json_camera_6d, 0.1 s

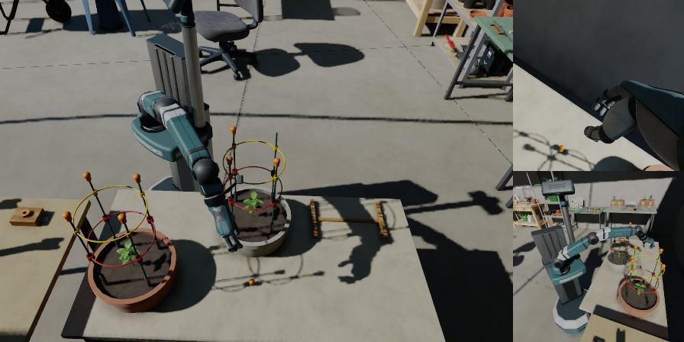R -61 212 1136, 32 65 69, 7 71 -70, 34, tips 15 23 124, 24 72 125, 7 71 125. Base. Camera 1911, 2 -70 -71
{"arm": {"position": [-0.061, 0.212, 1.136], "rotation": [0.945, -0.270, -0.185, 0.068, 0.714, -0.696], "gripper": 0.034, "thumb": [0.015, 0.023, 0.124], "index": [0.024, 0.072, 0.125], "middle": [0.007, 0.071, 0.125]}, "base": [0.000, 0.000, 0.000]}

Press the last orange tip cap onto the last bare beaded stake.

{"arm": {"position": [-0.064, 0.260, 1.169], "rotation": [0.932, -0.249, -0.264, -0.001, 0.725, -0.689], "gripper": 0.033, "thumb": [0.015, 0.022, 0.124], "index": [0.024, 0.071, 0.125], "middle": [0.007, 0.072, 0.126]}, "base": [0.000, 0.000, -0.001]}
